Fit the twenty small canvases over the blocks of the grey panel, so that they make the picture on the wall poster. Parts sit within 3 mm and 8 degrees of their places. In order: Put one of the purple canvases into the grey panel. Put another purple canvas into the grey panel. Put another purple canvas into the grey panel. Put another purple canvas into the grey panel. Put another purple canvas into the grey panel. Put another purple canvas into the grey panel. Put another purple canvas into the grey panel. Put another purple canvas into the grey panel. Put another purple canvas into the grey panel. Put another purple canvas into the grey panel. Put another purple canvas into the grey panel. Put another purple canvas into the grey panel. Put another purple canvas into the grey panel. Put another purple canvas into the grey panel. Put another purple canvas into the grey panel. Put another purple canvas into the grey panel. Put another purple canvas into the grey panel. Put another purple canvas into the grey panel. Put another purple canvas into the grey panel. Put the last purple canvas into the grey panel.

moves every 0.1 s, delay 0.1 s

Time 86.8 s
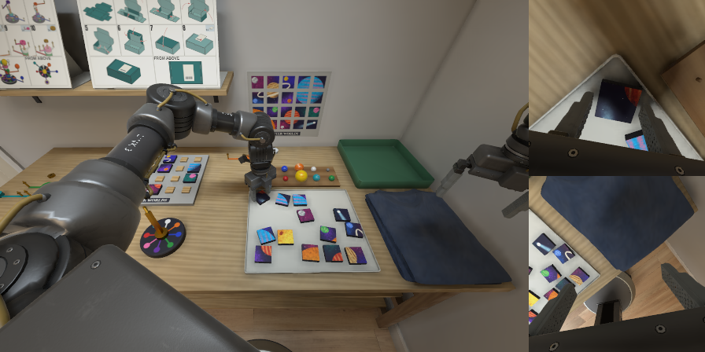C542 R615585321500600500588500453110e619504259 L496646379500600500579500562060e444551360 E529543

L500504500
hold
hold
L500500499500501500483
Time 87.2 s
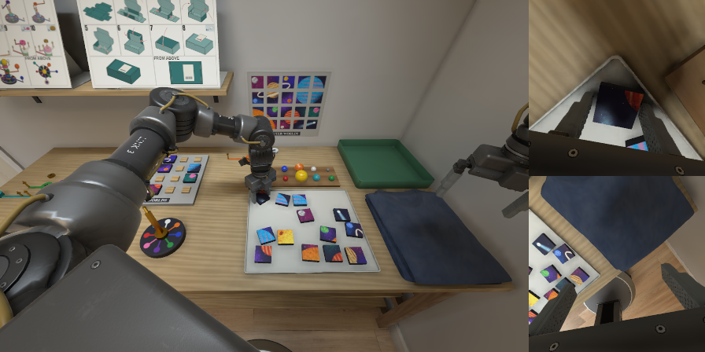C542 R615586321500600500588500453110e619504259 L496649379500600500579500562060e445552360 E529543

hold
L500500500500500500500
hold
hold
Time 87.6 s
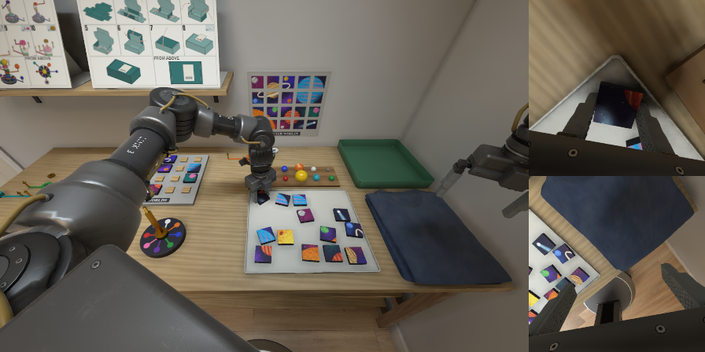C542 R615586321500600500588500453110e619504259 L496649379500600500579500562048e445552360 E529543

hold
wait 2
L500487500500500500496
L497474498500499500500
L485468490500494500500e477478499
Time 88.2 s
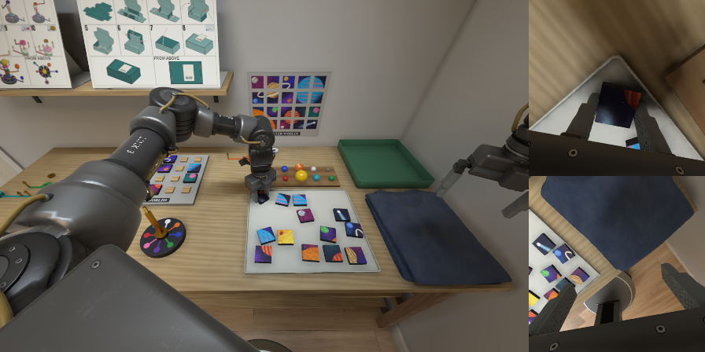C542 R615586321500600500588500453110e619504259 L496647378500600500579500562045e444551360 E529543

L469473480500489500500e462481497
L455478479500486500500e451485494
L447483483499485500500e447483490
L442487489499485500500e444484486
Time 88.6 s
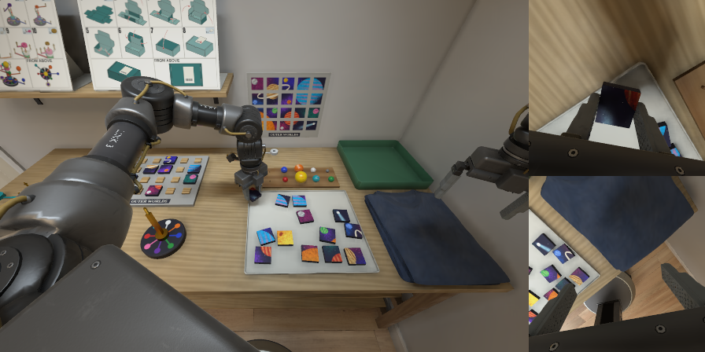C542 R615587321500600500588500453110e619505260 L488638374500600501572499569045e431545359 E529543

L441489493499485500500
L441492496499485501500
L441495500500485501500
L441498503500486500500
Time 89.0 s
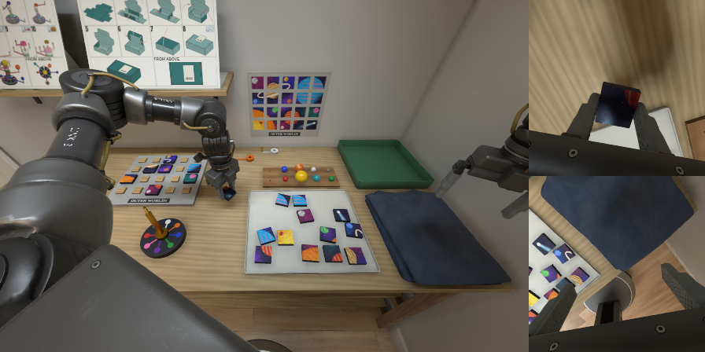C542 R615586321500600500588500453110e619505259 L462632369500600500554500584045e409541352 E529543

L440499505500486500500
L440501508500485500500
L441503510500485501500e464506475
L442506514500485501500e471506478
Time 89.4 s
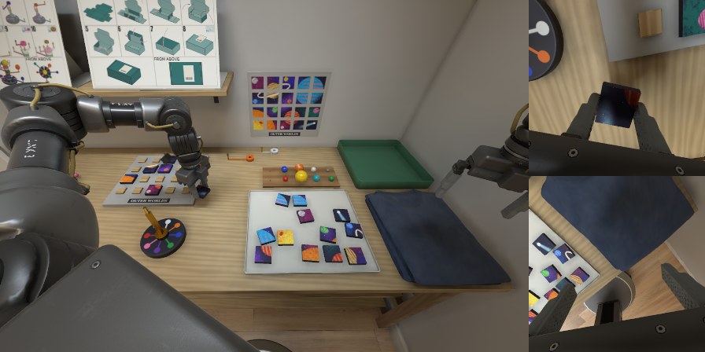C542 R615586321500600500588500453110e619505259 L442632371501600500539500592045e390544341 E529543

L444508517500486501500
L446512521500486501500
L449515524501485501500
L459517525501485500500
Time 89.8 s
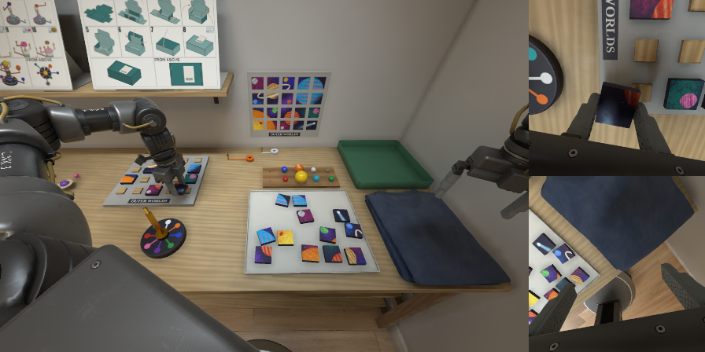C542 R615586321500600500588500453110e619505260 L419635376500600500520500598045e380547334 E529543

L470515523501486500500
L485510515500491501500
L495504506
hold
